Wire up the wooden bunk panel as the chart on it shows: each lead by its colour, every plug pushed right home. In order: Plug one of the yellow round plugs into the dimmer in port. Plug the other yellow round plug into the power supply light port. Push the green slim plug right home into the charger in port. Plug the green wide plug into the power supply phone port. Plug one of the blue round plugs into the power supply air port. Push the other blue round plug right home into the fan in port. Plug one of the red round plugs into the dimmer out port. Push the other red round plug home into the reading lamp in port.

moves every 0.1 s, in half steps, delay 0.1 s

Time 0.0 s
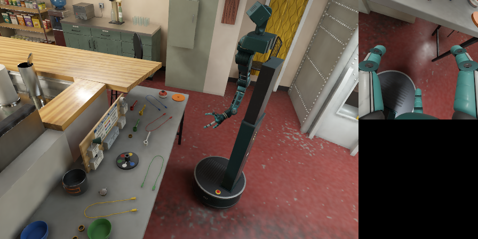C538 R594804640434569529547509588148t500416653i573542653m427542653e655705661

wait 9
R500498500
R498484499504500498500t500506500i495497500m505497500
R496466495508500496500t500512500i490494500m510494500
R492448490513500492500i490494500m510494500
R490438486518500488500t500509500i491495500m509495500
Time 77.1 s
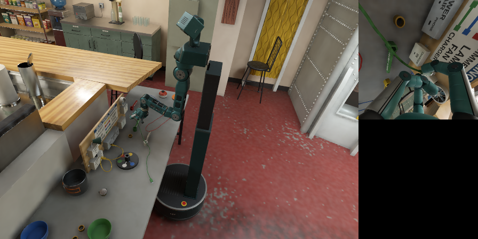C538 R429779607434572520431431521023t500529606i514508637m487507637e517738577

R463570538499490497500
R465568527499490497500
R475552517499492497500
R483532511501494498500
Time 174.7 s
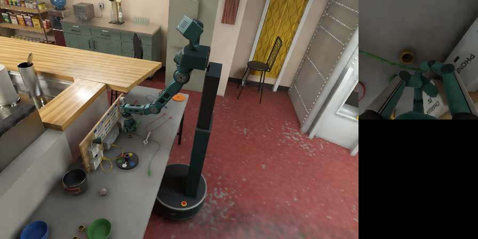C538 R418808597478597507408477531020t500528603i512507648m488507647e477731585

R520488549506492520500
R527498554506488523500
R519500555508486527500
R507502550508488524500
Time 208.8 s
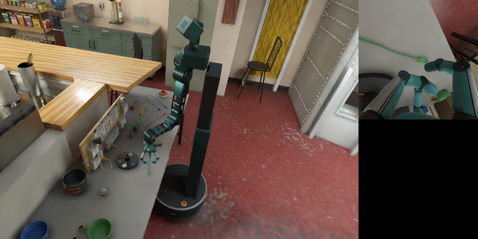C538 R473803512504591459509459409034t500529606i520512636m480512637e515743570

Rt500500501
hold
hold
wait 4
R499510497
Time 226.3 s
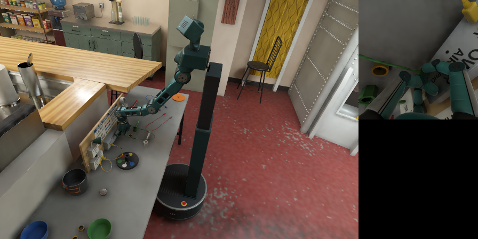C538 R406809585467594507408466518027t500529607i516509637m485509637e471728580

hold
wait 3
R492498502
R494500501
R500500500
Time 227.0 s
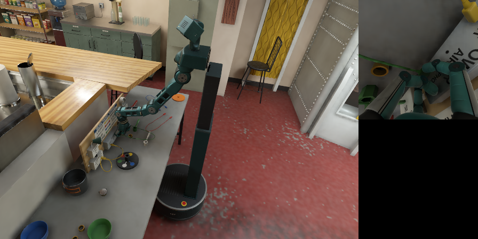C538 R406809585466594507408465518027t500529607i516509637m485509637e472729580

R504500498
R506500499
R508500498
hold
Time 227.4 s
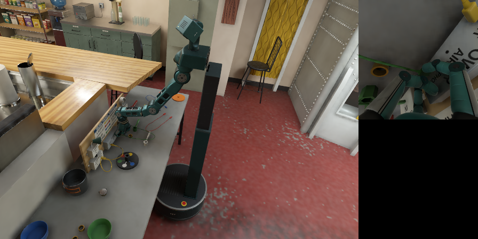C538 R406809585465593507408464519027t500529607i516509637m485509637e473730579

hold
hold
hold
hold
R506502499
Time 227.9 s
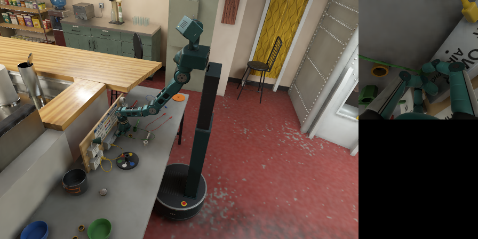C538 R406809585465593507408464519027t500529607i516509637m485509637e473730579

R504500498
R503500499
R500500500
hold
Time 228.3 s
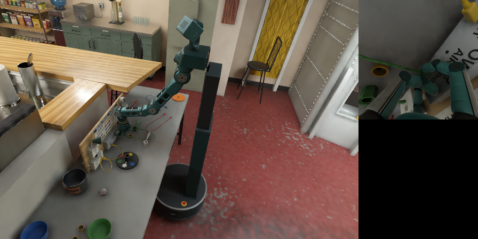C538 R406809585465594507408465519027t500529607i516509637m485509637e473729579

hold
Rt500500499i492495492m507496493
Ri508505501m490506503
Ri513508507m487508507
Ri513508506m487508506
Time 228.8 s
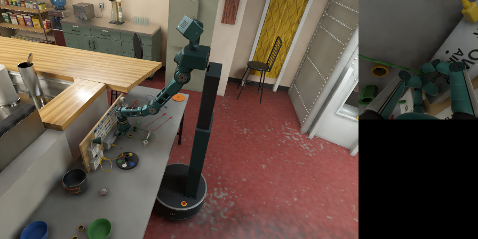C538 R406809585466594507408465519027t500529606i516509636m484509636e473729580

Rt500500498i503502504m498501504
Ri494497503m506496503
Rt500499498i493496503m507496503
Ri493496502m507496502
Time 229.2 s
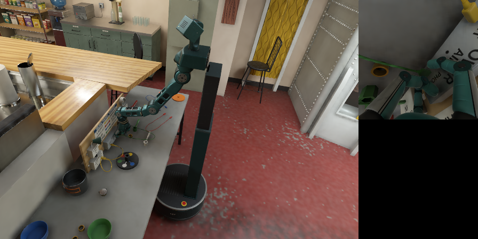C538 R406809585466594507408465519041t500529604i525514643m475514643e473729580

Ri496498503m504498503
Rt500500501i498499503m502499503
Ri500500503m499500503
Rt500501502i502501504m497502504
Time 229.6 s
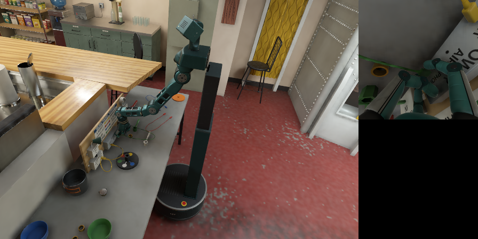C538 R406809585466594507408465519032t500529604i519511647m481511648e473729580

Rt500501502i503502504
R506496499i504502504m496502504
R511488498
R523474494
R532460492501500503500
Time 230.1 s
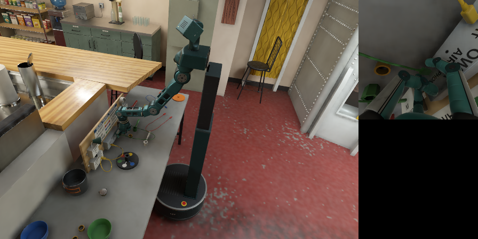C538 R408807585466594507408465519040t500530606i523514652m476514653e474730579

R534448492501498517500
R533438490501498532500
R531434482500490536500
R526436472501478534500
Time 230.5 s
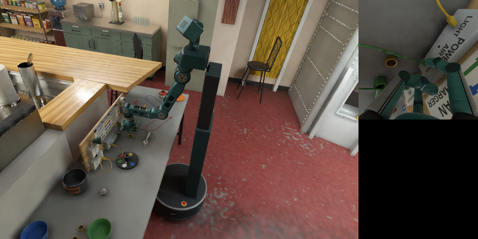C538 R414796583452588507414452517040t500530606i524514653m476514653e490738578

R510450459502460526500
R489464445503442517500
R476472434503428509500
R475476429503420507500
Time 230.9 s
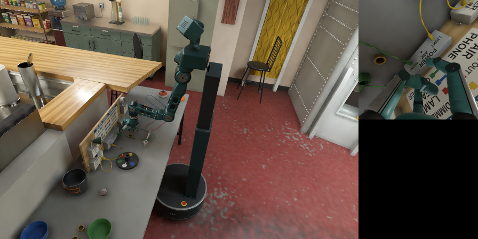C538 R415786575439579493421439495040t500530606i524514653m476514653e501741576

R485480425504418505500
R496482423504416505500
R509484425503414502500
R520486427503414502500
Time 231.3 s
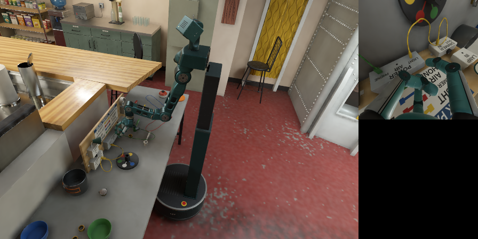C538 R412782556452577458444437447040t500530606i524514653m476514653e495740575

R527488429502414504500
R532492433503412507500
R541494438501412506500
R547496443501412506500
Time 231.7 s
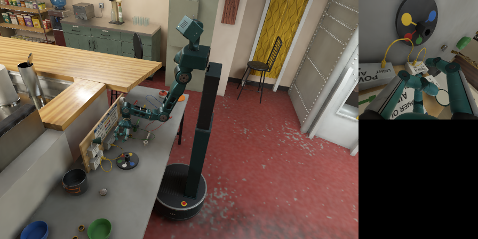C538 R419779541483578440488437423040t500530606i524514653m476514653e491738572

R555498450502410504500
R559500455504410501500
R563502463504410498500
R566502469502410497500
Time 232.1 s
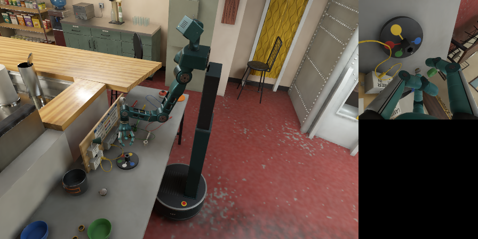C538 R432779531521579443538439430040t500530606i524514653m476514653e489737569

R568502478502408494500
R567502482503406492500
R564502487503412492500
R556502491503420492500
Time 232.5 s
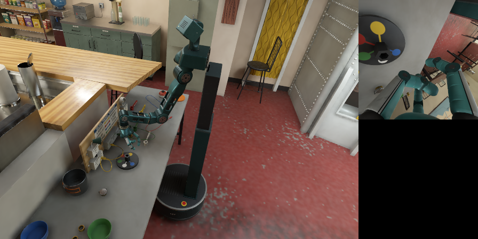C538 R447780527555578470571438467040t500530606i524514653m476514653e488736564

R544500495502438494500
R530500498502456494500
R516500501501476496500
hold
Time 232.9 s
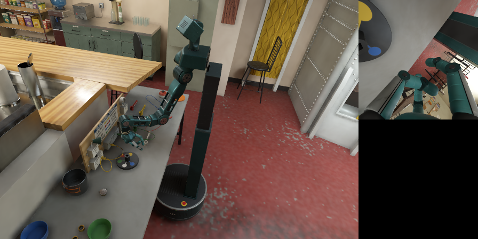C538 R455780527565576497576435496040t500530606i524514653m476514653e488736559

hold
R500500500
B499500497
B495500489
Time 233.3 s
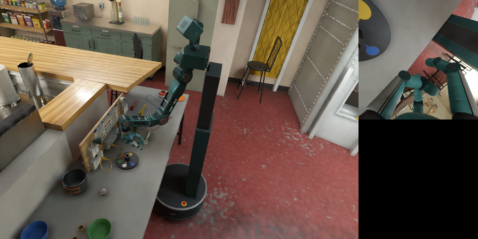C538 R456780527566575497575434497040t500530606i524514653m476514653e488736559

B490500478
R502500501 B485500466
B481501456
R502498501 B477501447
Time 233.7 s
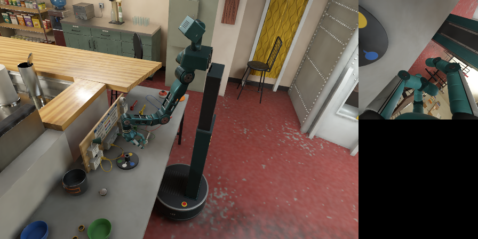C538 R457780532565575493575434492040t500530606i524514653m476514653e491736561

B473501440
B470502433
R502500501 B468502425
R502500501 B466503422
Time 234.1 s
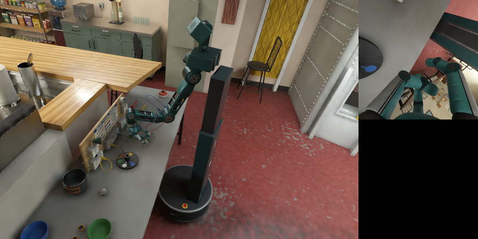C538 R462780544563575481572434478040t500530606i524514653m476514653e500736566

B464503419
B463503418
B463503417
B463503418
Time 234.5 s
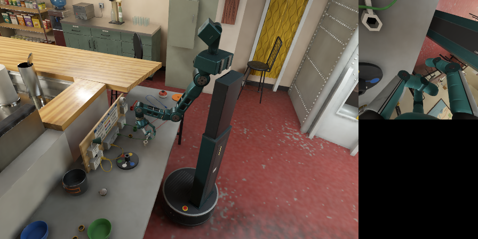C538 R472780559557575467565434462040t500530606i524514653m476514653e514736571

B464503420
B466503424
B469502429
B472502437
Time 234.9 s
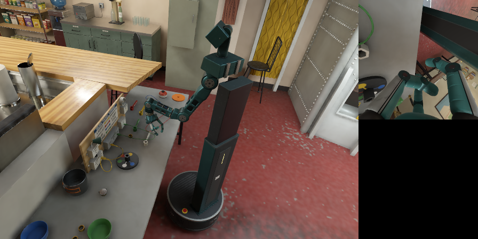C538 R485780570547575455555434448040t500530606i524514653m476514653e529736572

B474502443
B478502451
B483501461
B487501472
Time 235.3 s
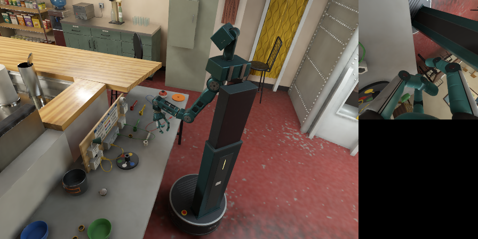C538 R495780575540575448546434440040t500530606i524514653m476514653e539736570

R497500501 B491501481
B496501490
R498500499 B504501492
B513501484
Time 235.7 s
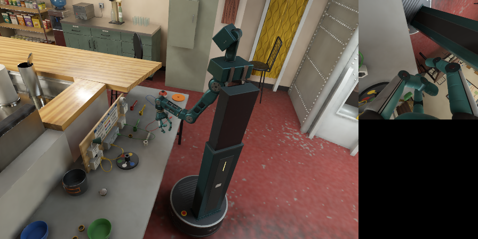C538 R498780576537575446543434438040t500530606i524514653m476514653e543736569

B522500469
B531499454
R500502507 B539498443
B546498435
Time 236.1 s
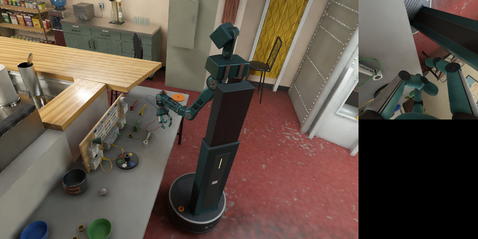C538 R498780592533576443537435434040t500530606i524514653m476514653e542736579

R501500506 B552497427
B557496420
B559495416
B561495415
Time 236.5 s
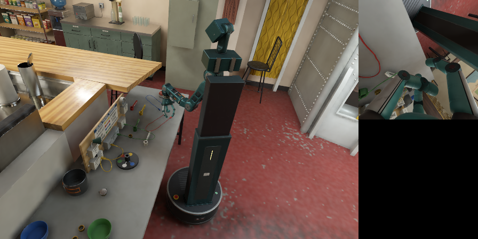C538 R504780630520575438523434428040t500530606i524514653m476514653e544736606

B561495417
R503500499 B559495420
B555495425
B550496433
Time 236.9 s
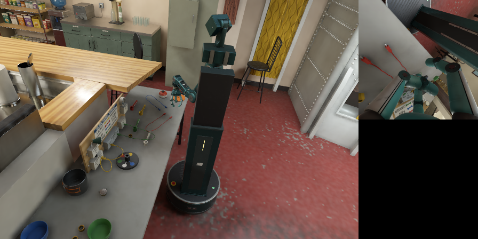C538 R520780670505575434506434425040t500530606i524514653m476514653e554736637

B544496443
B537497453
B528498465
R498498496 B518498479
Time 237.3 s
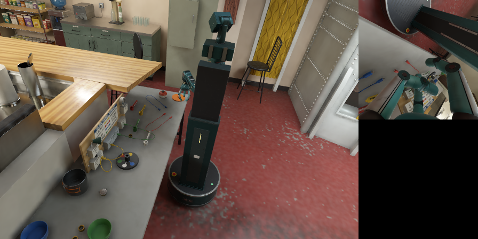C538 R537780695494575434494434425040t500530606i524514653m476514653e566736658

R496498495 B509499490
B504499502
R496498495 B506499513
B512499524
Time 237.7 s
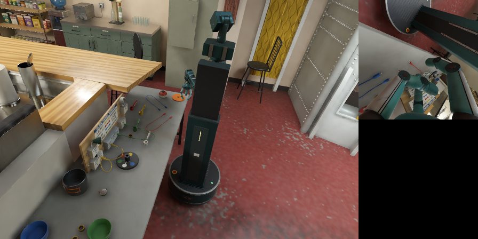C538 R539780699493575435492434425040t500530606i524514653m476514653e569736664

B519499536
B524500549
R499502504 B529500560
B533501569
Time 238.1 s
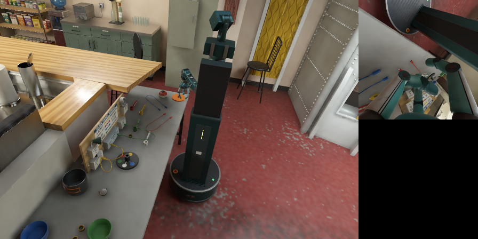C538 R533780702500575434500434425040t500530606i524514653m476514653e566736669

B537502577
R498500499 B540502584
B542503587
B544503590
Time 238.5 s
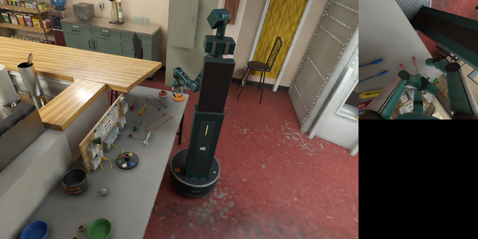C538 R518780706513576436515434426040t500530606i524514653m476514653e558736681

B545504592
B544504590
B542504587
B540504580
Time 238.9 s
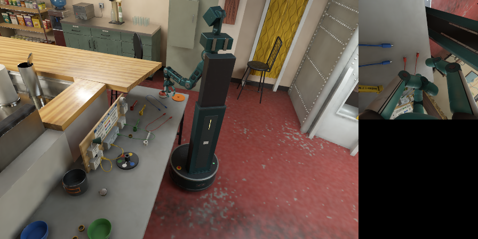C538 R503780707526575440531434431040t500530606i524514653m476514653e546736691

B537504574
B534503566
B530503556
B525502547
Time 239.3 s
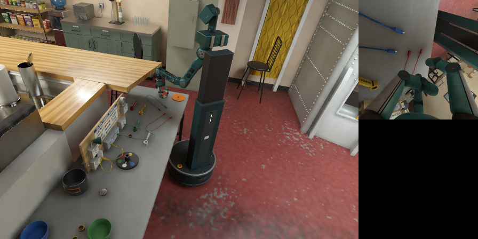C538 R486780704540575448546434440040t500530606i524514653m476514653e533736698

B519502536
B513502524
R503498499 B507501512
hold
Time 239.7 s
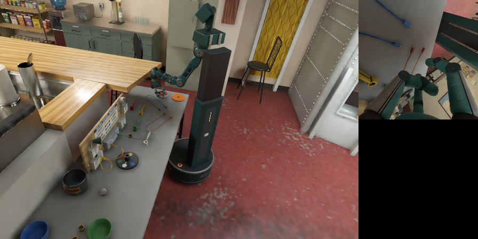C538 R479780701545575452551434445040t500530606i524514653m476514653e525736700

hold
hold
hold
R499502502
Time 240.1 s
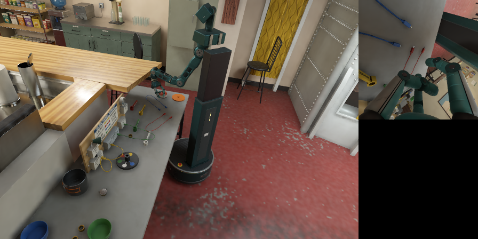C538 R479780701545575452551434445040t500530606i524514653m476514653e525736701

hold
hold
hold
R500508500
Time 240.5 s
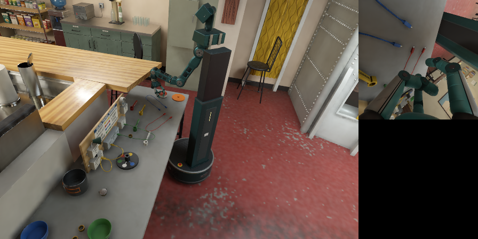C538 R479780701545575452551434445040t500530606i524514653m476514653e525736701

R498522499
R497538501
R494552501
R493566500
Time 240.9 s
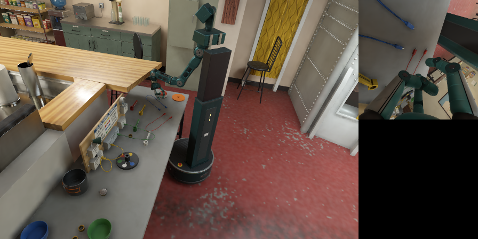C538 R479786701545575452551434445040t500530606i524514653m476514653e525736701

R491574499502498501500
R493572500
R494562501
R496544499
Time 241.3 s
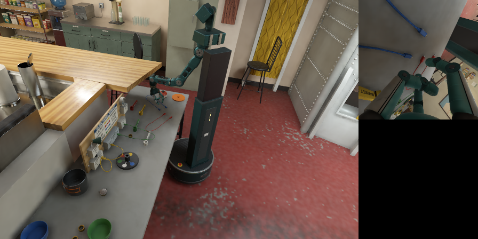C538 R477800701546575452552434446040t500530606i524514653m476514653e523735701

R496528499
R497514501
hold
hold
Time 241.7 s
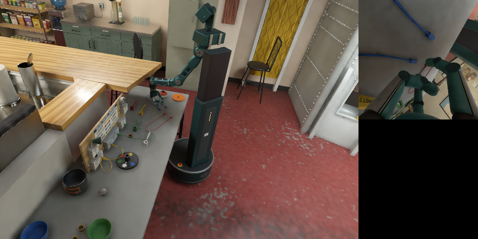C538 R476806701545575453552434445040t500530606i524514653m476514653e521734702

hold
hold
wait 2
R499508497500504500500
R499518494498510499500
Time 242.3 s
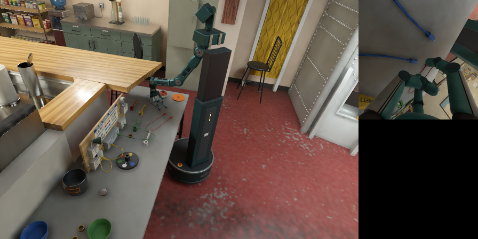C538 R476806701545576453552435445040t500530606i524514653m476514653e521734702

R496528492498512499500
R496532492500514500500
R497532493
R501528496500504500500
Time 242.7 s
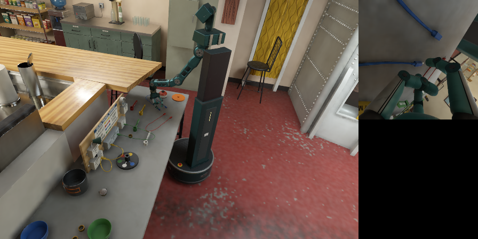C538 R476812700541575448546434441040t500530606i524514653m476514653e519733702

R501518496
R501512498
R500506500
hold
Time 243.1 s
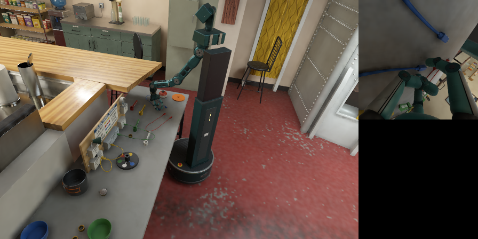C538 R476815699541575448546434441040t500530606i524514653m476514653e518732702

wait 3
Ri493496501m507496501
Ri485491493m515491493
Ri485491493m515491493
Ri485491492m515491492
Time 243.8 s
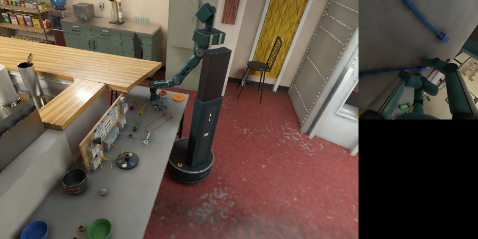C538 R476815699541575448546434441036t500530606i521512653m479512653e518732702

Ri486492491m514492491
Ri486492491m514492491
hold
Rt500499498
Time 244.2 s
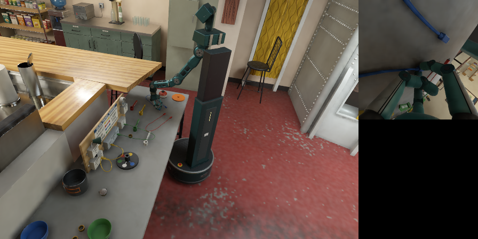C538 R476815699541575448546434441021t500530606i511507648m488507648e518732702

Rt500499497
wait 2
R500496500
R500488500
R500474500499502502500
R501458498496506502500
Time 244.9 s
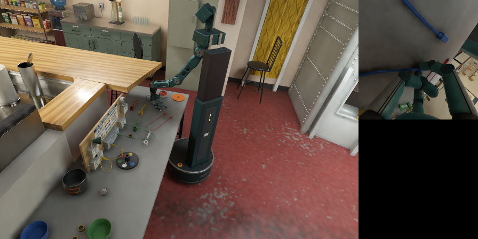C538 R476815699541575448546434441020t500529603i511507648m488507648e518732702

R502442497486514503500
R502432494476524503500
R502426494465536506500
R503422492454544508500
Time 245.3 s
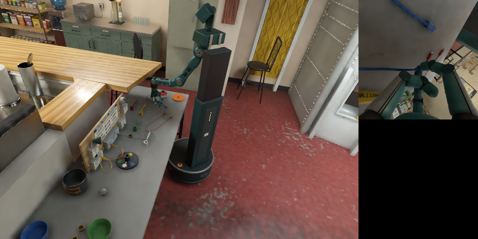C538 R476803698533571438542430442020t500529603i511506648m488507648e525735703

R506412492446546510500
R509402489442546512500
R513392492442544515500
R516386494442540515500
